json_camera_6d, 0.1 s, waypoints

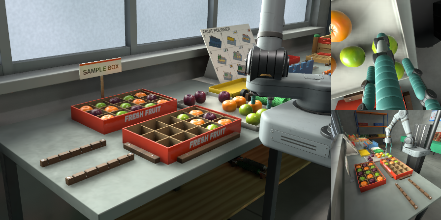R 362 -30 1390, -1 95 32, 95 11 -28, 62. Base. Camera 497, 1 -95 -33
{"arm": {"position": [0.362, -0.030, 1.390], "rotation": [0.304, -0.305, 0.902, 0.952, 0.110, -0.284], "gripper": 0.062}, "base": [0.000, 0.000, 0.000]}

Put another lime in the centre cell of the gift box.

{"arm": {"position": [0.361, 0.003, 1.401], "rotation": [0.306, -0.304, 0.902, 0.952, 0.111, -0.285], "gripper": 0.062}, "base": [0.000, 0.000, 0.000]}
